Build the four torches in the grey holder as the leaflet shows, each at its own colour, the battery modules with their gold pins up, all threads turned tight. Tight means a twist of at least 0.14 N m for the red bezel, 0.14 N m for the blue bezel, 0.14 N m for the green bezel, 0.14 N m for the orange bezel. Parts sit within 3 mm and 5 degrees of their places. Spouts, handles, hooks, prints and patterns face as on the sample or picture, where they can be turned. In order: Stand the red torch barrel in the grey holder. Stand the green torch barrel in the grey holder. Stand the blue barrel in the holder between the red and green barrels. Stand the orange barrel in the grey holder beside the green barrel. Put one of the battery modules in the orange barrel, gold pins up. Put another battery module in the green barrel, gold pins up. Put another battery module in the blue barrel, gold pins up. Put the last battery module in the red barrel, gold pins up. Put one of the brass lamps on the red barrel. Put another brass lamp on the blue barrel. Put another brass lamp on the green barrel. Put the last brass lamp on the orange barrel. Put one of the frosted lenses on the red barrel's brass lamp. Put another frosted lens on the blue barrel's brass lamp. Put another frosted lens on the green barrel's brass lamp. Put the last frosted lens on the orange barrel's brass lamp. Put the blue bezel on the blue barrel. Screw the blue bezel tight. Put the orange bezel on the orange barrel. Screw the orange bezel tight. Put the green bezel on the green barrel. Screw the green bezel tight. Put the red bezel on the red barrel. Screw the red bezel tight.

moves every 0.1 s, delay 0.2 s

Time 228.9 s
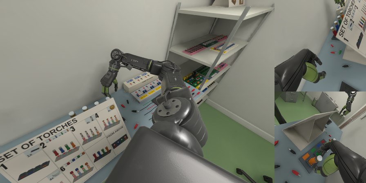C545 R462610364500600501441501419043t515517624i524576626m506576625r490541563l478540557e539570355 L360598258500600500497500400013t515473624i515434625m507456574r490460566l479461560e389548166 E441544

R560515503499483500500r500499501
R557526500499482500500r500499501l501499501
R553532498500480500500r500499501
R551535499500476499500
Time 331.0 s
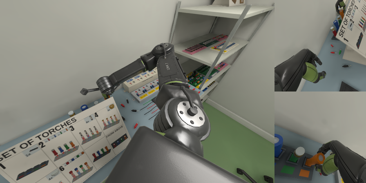C545 R450623361500600500474500597030t514524624i524570626m506569625r490540560l479540554e526549358 L359596258500600500497500400013t515473624i515434625m507456574r490460566l479461560e389547166 E441544

R500498499500546499500t503511498i499494499m500496499l500501499
R500499499501546500500t503510498r500501499l500501499
R500499499501546500500t502508499i499495499m500498500e467502492
R501500499500545500500t502505499i499495499r499502499e470492491
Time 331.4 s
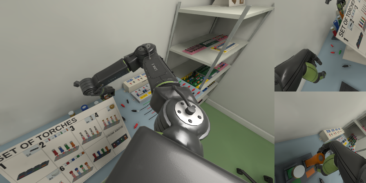C544 R450623361500600500543500590030t514524624i524570625m506569625r490541557l478541552e509550357 L360596258500600500497500400013t515473624i515434625m507456574r490460566l479461560e389547166 E441544

R500499499500537500500t502506499
R500499499500527500500t502507499m500498499e486500495
R501499500500515500500t502506499i499496499
R501499500t502505499m500499499r500500501l501500501
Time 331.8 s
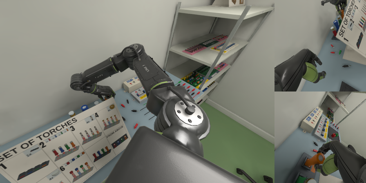C544 R450624361500600500589500546031t515524624i524570626m506569625r490543556l478542551e498549354 L360597258500600500497500400013t515473624i515434625m507456574r490460566l479461560e390547166 E441544

Rr500499502l501499502
Rt502506499
Rt502508499i499494499m500497500l500499500
Rt502509498m500497499r500501499l500501499
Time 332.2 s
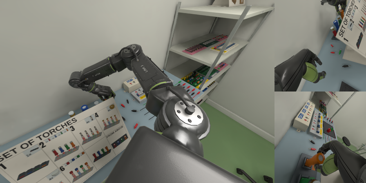C545 R449624361500600500594500533031t515524624i524570626m506569625r490542557l479541552e496549353 L360597258500600500497500400013t515473624i515434625m507456574r490460566l479461560e390547166 E441544

R501499500r500501498
Rt502508499l500501499
R501499501t502507499
hold
Rm500498500
Rt502507499i499495499
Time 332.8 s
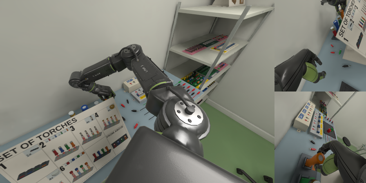C544 R449624361500600500594500534030t515524624i524570626m506569625r490543556l478542551e496549353 L360597258500600500497500400013t515473624i515434625m507456574r490460566l479461560e390547166 E441544

Rt501503500i499497500m500499500
Rt500501500i500499500m500500499
R501499499500497500500t500498500i500502500m500502500
R501499499500491500500t500496500i500504500m500504500
R501499500500480500500t500496500i500505500m500505500
R502499500500468500500m500503500
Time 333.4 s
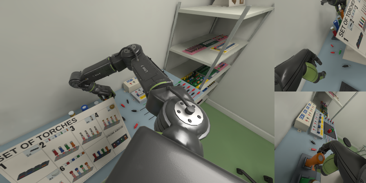C544 R449623361500600500593500537034t515522624i524572626m506570625r490543556l478542551e496549353 L360597258500600500497500400013t515473624i515434625m507456574r490460566l479461560e390547166 E441544

R502499500500461500500m500502500r500498504l500500503
R502498500500458500500r500499504l501498505
R501498499499458501500r500499503l501497504e524491505
R501499499499458501500m500501500r500499505l501498504
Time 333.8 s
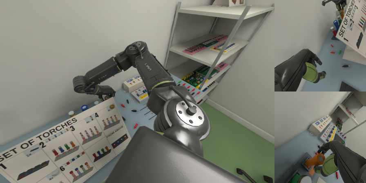C544 R450623361500600500564500577041t515519624i524576626m506575625r490541559l478542553e501547355 L360597258500600500497500400013t515473624i515434625m507456574r490460566l479461560e390547166 E441544

R501499499500462500500r500499505l500499504
R501499499500470500500l500500502e526505504
R501499499500481500500r500500502l500500501
R501499500500492500500
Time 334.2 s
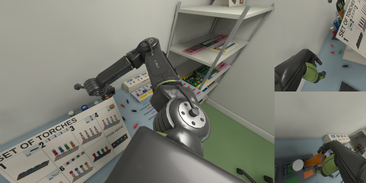C544 R450623361500600500508500600042t515519624i524576626m506576625r490540565l478539559e513544357 L360596258500600500497500400013t515473624i515434625m507456574r490460566l479461560e389547166 E441544

hold
hold
hold
Rt500505500i500493499m500496500
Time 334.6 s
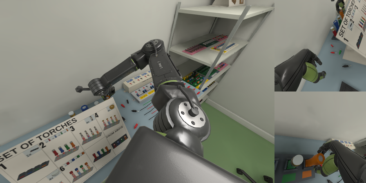C545 R450623361500600500496500600042t515519624i524576626m506576625r490540566l478539559e518546358 L359597258500600500497500400013t515473624i515434625m507456574r490460566l479461560e389547166 E441544

R502499498
Rt500505500m500496500
Rt500501500i499500500m500501500
Rt501512497i499494499m500496499r500500499l501500499
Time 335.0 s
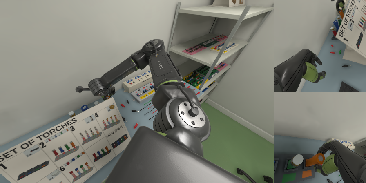C545 R450623361500600500497500600034t515522624i524571625m506572625r490540566l478539559e519546358 L360597258500600500497500400013t515473624i515434625m507456574r490460566l479461560e389547166 E441544

R500499499500503500500t502518495i499491498m500493498r500500497l501501497
R500499499500512500500t501512497i499492498m500495498
R500499499500523500500t501512497i499491498m500495498r500500497l501500497
R500499499501534500500t502513497i498490498r500500497l500500498
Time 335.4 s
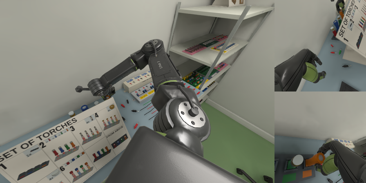C545 R450623361500600500501500600030t514526624i524571625m506570625r490540564l479539557e518546358 L359597258500600500497500400013t515473624i515434625m507456574r490460566l479461560e389547166 E441544

R500499499501541500500l500500498
R501499499500543500500t503513497i499491498r500500497l500500498
R501499500500544500500i499492498m500496499l500501498
R501500500501543500500t503512497r500501497l500501498e475506493
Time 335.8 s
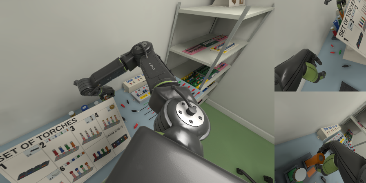C544 R450624361500600500552500585030t514525624i524570625m506570624r490540560l479540554e507547357 L360597258500600500497500400013t515473624i515434625m507456574r490460566l479461560e389547166 E441544

R501500499501543500500l500501498e475501492
R500499499500544500500t503514497i499491498m499495499
R500499500500542500500t504517496r500501499l500501499e484502494
R500500500500535500500t503514497
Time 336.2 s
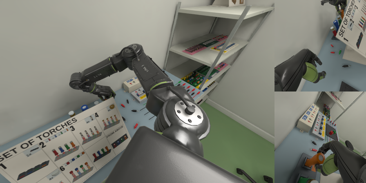C544 R449623361500600501594500534030t514525624i524570625m507570624r490541557l478541552e497549354 L360597258500600500497500400013t515473624i515434625m507456574r490460566l479461560e390547166 E441544

R500499500500526500500t503512497i498493498m500498499r499501499
R501499499500514500500t503510498r499501499
Rt503509498r500501499
Rt503510498
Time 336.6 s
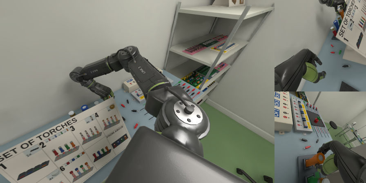C545 R449624361500600500599500487030t514525624i524571625m506570624r490542556l478542551e493551352 L360597258500600500497500400013t515473624i515434625m507456574r490460566l479461560e390547166 E441544

R501499500500500500500t503512497i499491498m500497499r500501500
hold
Rt503514497i499490498m500495499
Rt502510498i499492499m500496500
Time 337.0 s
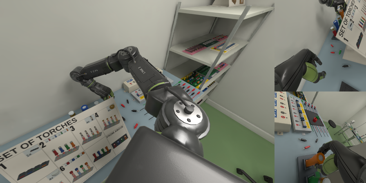C544 R449624361500600500599500486030t514525624i524571625m506570624r490543556l478542551e493551352 L360597258500600500497500400013t515473624i515434625m507456574r490460566l479461560e390547166 E441544

Rt501503500i499497500m500499500
R501499499500498500500t500499500i500501500m500501500
R501500499500493500500t500497500i500503500m500504500
R501500499500485500500t500497500i500504500
R502499500500471501500e501489500
R502498500500459501500t500497500i500501500m500501500r500499502l500499501
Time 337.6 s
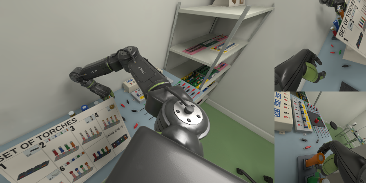C545 R449624361500600500600500494035t514522624i524573625m506572625r490543556l478542551e493551352 L360597258500600500497500400013t515473624i515434625m507456574r490460566l479461560e390547166 E441544

R502498500500454500500t501497500m500502500r500498506l501498505
R502498500500454500500m501502500r500499504l500499504
R502499500500454500500r500497504l500499503
R502499500499454500500i500501500r500498503l500500502
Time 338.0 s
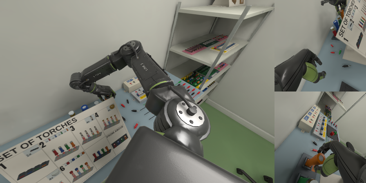C544 R449623361500600500585500553040t515519624i524575625m506574625r490541560l478540554e496546353 L360597258500600500497500400013t515473624i515434625m507456574r490460566l479461560e390547166 E441544

R502499500499453500500r500499503
R501499499500453500500m500500501r500500502l501500502e536503508
R501499499500453500500r500500502e544513508
R501499500499455500500l500500502
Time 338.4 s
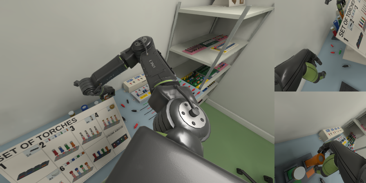C544 R450623361500600500529500596042t515519624i524576625m507575625r490539564l478540557e507543356 L360597258500600500497500400013t515473624i515434625m507456574r490460566l479461560e390547166 E441544

R502499500500462501500r500501501
R501498500500472501500r500501501l500500501
R501499500500485500500
R500499500500495500500
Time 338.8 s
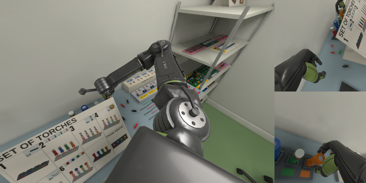C545 R450623361500600500468500595042t515519624i524576625m507575626r490540566l478540559e525547358 L359597258500600500497500400013t515473624i515434625m507456574r490460566l479461560e389547166 E441544

hold
hold
R501498499t500504501i500495500m500494500
hold
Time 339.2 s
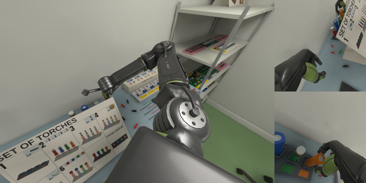C545 R450623362500600500459500591042t515519624i524576625m507575626r490540566l478540559e530547358 L359597258500600500497500400013t515473624i515434625m507456574r490460566l479461560e389547166 E441544

Rt500505500i500495500
R501499498t500504499m500497499
Rt501510498i499495499m500495498r500500498l501500499
R501499499500503500500t501515496i499492498m499492497r500500497l501500497
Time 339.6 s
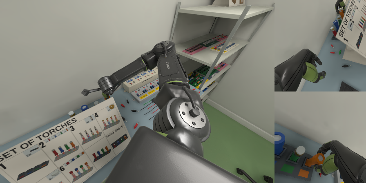C545 R450623361500600500460500592033t515522625i524571626m507570626r490540566l478540559e530547358 L359597258500600500497500400013t515473624i515434625m507456574r490460566l479461560e389547166 E441544

R501499499500513500500r500500497
R500499499500525500500r500500497l501500498
R500499499501535500500t501513497m500493498r500500497l500500498
R500499499501542500500r500500497l500500498
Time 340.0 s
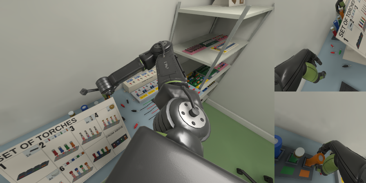C545 R450623361500600500473500596030t515525624i524570625m506569625r490540563l479540556e527547358 L359597258500600500497500400013t515473624i515434625m507456574r490460566l479461560e389547166 E441544

R500499499501545500500t502512497r500500497l500500498
R500499499500545500500r500501497l500501498e462501494
R501499499500546500500t502512498i499494499l500501498
R501499499501544499500m500494498r500501498l500501498
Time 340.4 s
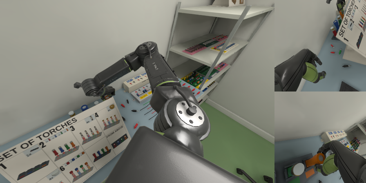C544 R450623361500600500535500594030t514524624i524570625m506569625r490540559l479540554e512548357 L360597258500600500497500400013t515473624i515434625m507456574r490460566l479461560e389547166 E441544

R500499499501536499500t502512498
R500500499500527500500t502511498m500495499r499501499l500501499e484502495
R501499500500515500500t502509498i499495499
R501499500500505500500t502508498i499496499m500496499r500501499
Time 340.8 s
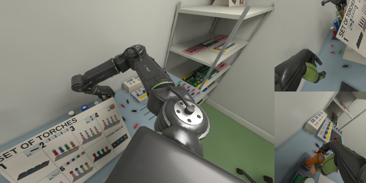C545 R450624361500600500582500557030t515524624i524570625m506569625r490541557l478541552e500550355 L360597258500600500497500400013t515473624i515434625m507456574r490460566l479461560e390547166 E441544

Rt502507499r500502499
Rt501506499r500501500
Rt501505499i499497499m500497499
Rt500502500i500499500m500499500
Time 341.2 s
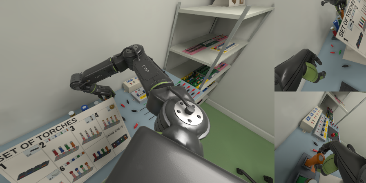C544 R449624361500600500587500550031t515523624i524570625m506569625r490543556l478542551e498550354 L360597258500600500497500400013t515473624i515434625m507456574r490460566l479461560e389547166 E441544

R501499500500499500500t500499500i500501500m500501500r500499500
R501499500500495500500t500497500i500503500m500503500
R501499499500491500500t500496500i500505500m500505500
R501499499500487500500
R501499500500486501500m500504500r500499502l500499501
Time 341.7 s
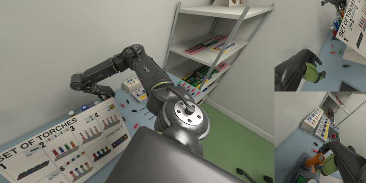C544 R449624361500600500584500554035t515521624i524572625m506571625r490542557l478542551e498550354 L360597258500600500497500400013t515473624i515434625m507456574r490460566l479461560e390547166 E441544

R502498500500491501500r500499504l501498505
Rl500499503
Rr500499506l500499502
Rl501498503
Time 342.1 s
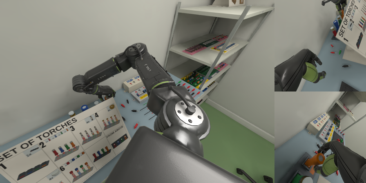C544 R450623361500600500575500567042t515519624i524575625m506576626r490541559l478540554e501549355 L360597258500600500497500400013t515473624i515434625m507456574r490460566l479461560e389547166 E441544

Rt500505500i500495500m500495500r500500505l501499505
hold
R501500499t500505500i500495500m500494500
Rt501504499i500499499m500498499
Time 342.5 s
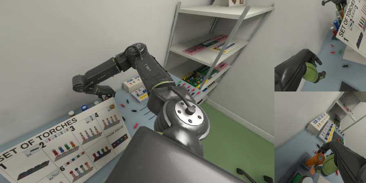C545 R450623361500600500575500566037t515521624i524573625m506573626r490540566l479539559e501548355 L360597258500600500497500400013t515473624i515434625m507456574r490460566l479461560e390547166 E441544

R500499499t501514497i499494499m500494498r500500497l500500498
Rt502523493i498489497m500490496
R501499499500503500500t502523493i498488497r500500497l501500497
R501499499501514500500i499487497m500489496r500500497
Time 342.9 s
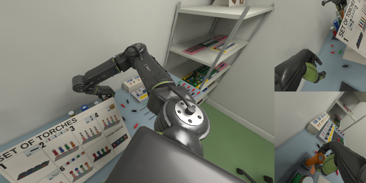C544 R449624361500600500575500566030t515525624i524571625m506570625r490540565l479539558e501549355 L360597258500600500497500400013t515473624i515434625m507456574r490460566l479461560e389547166 E441544

R501499499501528500500t503520495r500500497l501501497e484503495
R501499500500540500500t503518495i499489498m499490497r500500497e480499493
R500499500500546500500t503517496i498491498m499492498r500500497l500500498
R500499500500541500500t503514497i498493499m500494499l500500498
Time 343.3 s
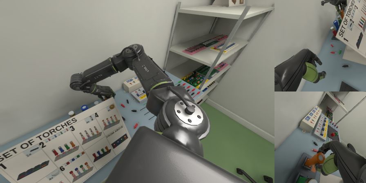C544 R449624361500600500591500541029t514525624i525570625m507569625r490540561l479540555e497549354 L360597258500600500497500400013t515473624i515434625m507456574r490460566l479461560e389547166 E441544

R501499500500531500500t502511498i499494499m500495499r500501497l500500498
R501499499500517500500t502509498i499495499m500496499l500501498
R501499499t502507499m500497499
Rt502506499i499496499m500498499r499501499l500501499
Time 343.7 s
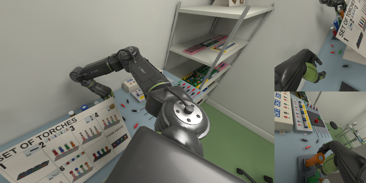C545 R449623361500600500599500487030t514525624i524570625m506569625r491541558l479540552e493551352 L360596258500600500497500400013t515473624i515434625m507456574r490460566l479461560e390547166 E441544

R501499499500500500500t501505499r499502500l500501500
Rt501504499i500497499r500501500
Rt500502500i500499500m500499500r501500500
R501499500500498500500t500499500i500501500m500501500r501499500l500499500
R501499500500492500500t500497500i500503500m500503500r500499500
R501499499500485500500t500495500i500505500m500505500
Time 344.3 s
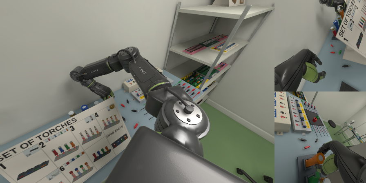C545 R449623361500600500599500486031t515524624i524571625m506570625r490542557l478541552e493552352 L360596258500600500497500400013t515473624i515434625m507456574r490460566l479461560e390547166 E441544

R502499499500471501500t500495500m500505500r500498503l500500502
R502499500500458501500t500497500i500502500r500499506l501499505
R502499500500453500500e510487503
R502499500500452500500
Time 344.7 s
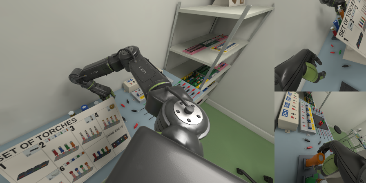C545 R449624361500600500599500511041t514519624i524575625m506575625r491540558l478540552e494550353 L360596258500600500497500400013t515473624i515434625m507456574r490460566l479461560e390547166 E441544

R501498500500452500500r499500502l500500502
R501499499500453500500r499500502
R501498500499453500500r500500502l500500502
R502498500499454500500r500500502
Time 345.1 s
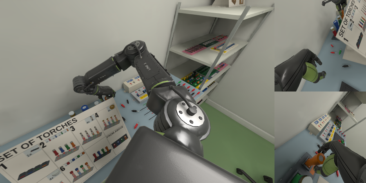C544 R449624361500600500566500575043t514518624i524576625m506576625r490540563l479539557e501546355 L360597258500600500497500400013t515473624i515434625m507456574r490460566l479461560e390547166 E441544

R502499499500462500500l500500501e535505506
R501499499500471500500
R501499500500484500500
hold
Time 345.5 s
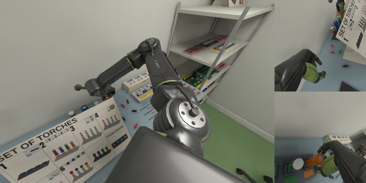C544 R450624361500600500505500600043t514518624i524576625m506576625r490540566l479539559e516545358 L360597258500600500497500400013t515473624i515434625m507456574r490460566l479461560e389547166 E441544

hold
hold
Rt501506500i500494500m500494500
Rt501504500i499498500m500498500
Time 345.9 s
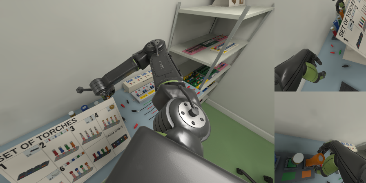C545 R450624361500600500490500600043t514518624i524576625m506576625r490540566l478539559e520546358 L359597258500600500497500400013t515473624i515434625m507456574r490460566l479461560e389547166 E441544

Rt502517497i499492499m500492498r500501498l501500499
R501499499t500504500i500495500m500495500r500501500l501500501
Rt500497500i500501500r500500501
R501499499500502500500t501512497i499494499m500496499r500499500l500500499
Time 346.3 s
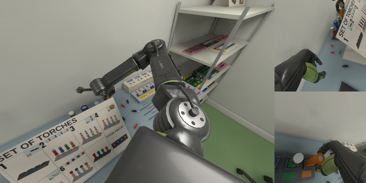C545 R450624361500600500491500600032t515524624i524572625m506571625r490540565l479539559e520546358 L360597258500600500497500400013t515473624i515434625m507456574r490460566l479461560e389547166 E441544

R501500499500510500500t503530490i498487496m500490495r500500497l500500497
R500500499500518500500t503532489i498485496m500488495
R500499499501526500500t503527491i498486497m500489496r500500497l501500497
R500500499501531500500t503528491i498485497m500488496r500500497
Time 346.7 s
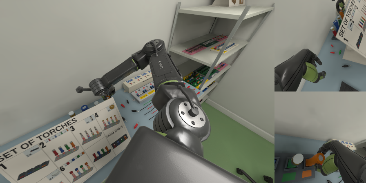C545 R450624361500600500497500600029t515525624i524571625m506569625r490540565l479540558e518546358 L359597258500600500497500400013t515473624i515434625m507456574r490460566l479461560e389547166 E441544

R500500499500533500500t504530489i498484495m499487495l500500498
R501500499500534500500t504533487i498482494m499485494r500500497l500500498
R501500500500534500500t505535485i498481494m499484493l500500498
R501500500500534500500t505536485m500483494r500501497l500501498e477505494
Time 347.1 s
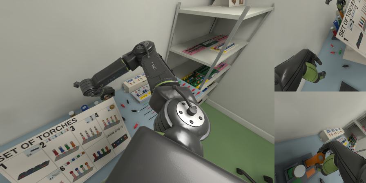C544 R449624361500600500540500591028t515526624i524570625m506569625r490540561l479540555e508547357 L359597258500600500497500400013t515473624i515434625m507456574r490460566l479461560e389547166 E441544

R501499500501534500500l500501498
R501499500501532499500m500484494r500501498
R501500500500527500500t505534487i497482495r500501499l500501499e486499495
R501500500500520500500t505531488i498484495m500486494
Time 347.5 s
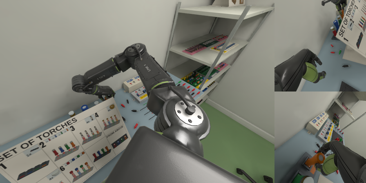C544 R449624361500600500581500559028t515526624i524570625m506569625r490541558l479540552e499549355 L360597258500600500497500400013t515473624i515434625m507456574r490460566l479461560e390547166 E441544

R502499500500511500500t505530489i498484496m500487495r499501499l500501499
Rt504528490i498485496r499501499
Rm500488495r500501499
Rt504527491i498486496m500488496
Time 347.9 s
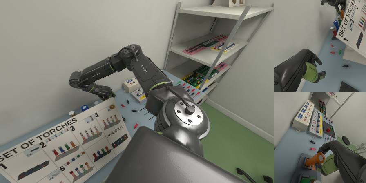C544 R449624361500600500595500531028t515526624i524570625m506569625r490542557l478542551e496549353 L360597258500600500497500400013t515473624i515434625m507456574r490460566l479461560e390547166 E441544

R501500500500502500500r500501500
R501500500500512500500t504528490i498485496
R501500499500521500500
R501500499501517500500
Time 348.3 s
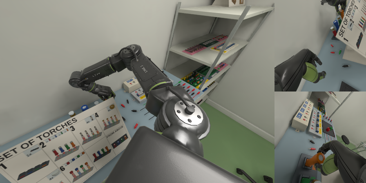C544 R449624361500600500596500528028t515526624i524570625m506569625r490543556l478542551e495549353 L360597258500600500497500400013t515473624i515434625m507456574r490460566l479461560e390547166 E441544

Rt504530490i497484496m499486495
R501499500
hold
R501500499500502500500
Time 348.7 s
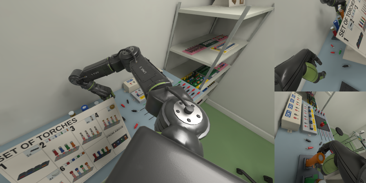C545 R449624361500600501600500509028t516526624i524570625m506569625r490543556l478542551e494551353 L360597258500600500497500400013t515473624i515434625m507456574r490460566l479461560e390547166 E441544

R501500499500512500500t503529489m500487495
R501499500500521500500t503528490i498484496
R501499500500516500500
hold
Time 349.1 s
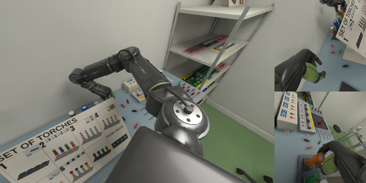C544 R449624361500600501600500497028t515526624i523570625m505569625r490543556l478542551e494552353 L360597258500600500497500400013t515473624i515434625m507456574r490460566l479461560e390547166 E441544

R501499499500501500500
hold
R501499499500501500500t505527491i498485496m500488496
R501499499500504500500
R501499499500507500500e496499498
